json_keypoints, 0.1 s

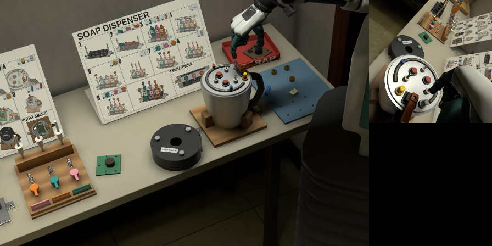R 408 -324 1032, 1 -1 -100, 73 68 0, 41, tips 15 8 125, 15 85 126, 6 44 75, -10 40 66, -21 39 60. Base. Camera -34 1037 2150, 32 -64 -70, -93 -37 -7
{"arm": {"points": [406.9, -322.9, 1152.3, 386.1, -344.8, 1032.2, 430.7, -303.2, 1032.4], "thumb": [15.2, 8.2, 124.5], "index": [14.9, 85.0, 125.6], "middle": [6.2, 43.5, 74.7], "ring": [-9.8, 40.2, 66.5], "little": [-21.3, 38.9, 59.8]}, "base": [0.0, 0.0, 0.000]}

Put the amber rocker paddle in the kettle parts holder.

{"arm": {"points": [400.5, -310.7, 1141.1, 380.3, -332.2, 1020.8, 422.7, -288.3, 1021.3], "thumb": [15.0, 8.6, 124.6], "index": [14.9, 84.9, 125.6], "middle": [6.2, 43.5, 74.8], "ring": [-9.8, 40.2, 66.6], "little": [-21.1, 38.9, 59.9]}, "base": [0.1, 0.0, 0.000]}
